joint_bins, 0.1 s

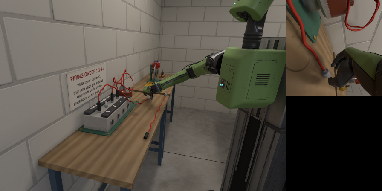R joints -25 72 83 -62 63, 321 -739 43, -30 -63 -71, 72 -64 26, 34, tips 15 22 124, 24 71 125, 6 71 125, -10 40 66. Torso joints 646. Base. Camera 578 659 516, -14 -94 -32, -99 14 3

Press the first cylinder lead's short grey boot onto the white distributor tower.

134 123 123 132 121 90 128 128 128 128 128 128 128 128 128 128 128 128 128 128 128 128
